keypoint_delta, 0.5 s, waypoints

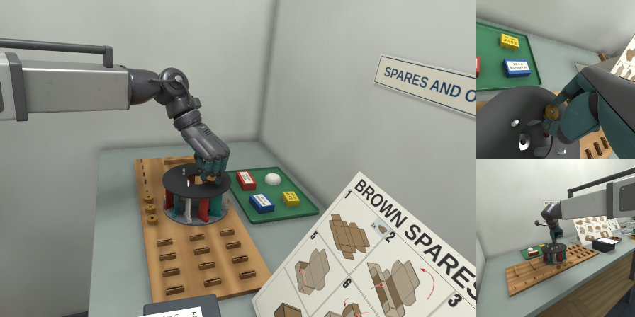R -29 376 663, 0 100 1, 90 1 -44, 4, tips 14 30 122, 16 64 123, 7 33 79, -8 30 72, -16 30 62. Base. Camera 1335, 4 43 90, 100 -9 0

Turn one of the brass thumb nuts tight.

R500500502523499508480499490t504516495i502487497m500499494r500498494l500500496 B500500500
